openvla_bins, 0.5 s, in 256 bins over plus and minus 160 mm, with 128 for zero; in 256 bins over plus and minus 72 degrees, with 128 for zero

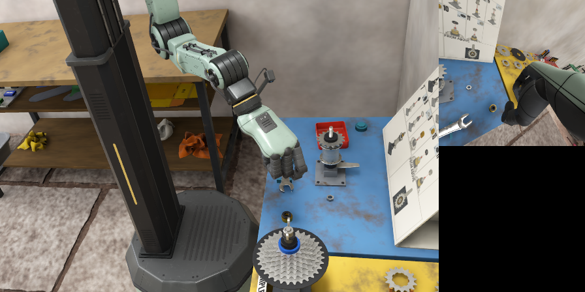R 144 58 1028, 17 77 61, 56 44 -71, 22, tips 22 28 129, 22 85 130, 8 52 89, -13 48 80. Base. Camera 1679, -14 -77 -62

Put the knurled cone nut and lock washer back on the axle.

127 197 167 127 131 131 47 128 128 128 128 128 128 128 128 128 128 128 128 128 128 128
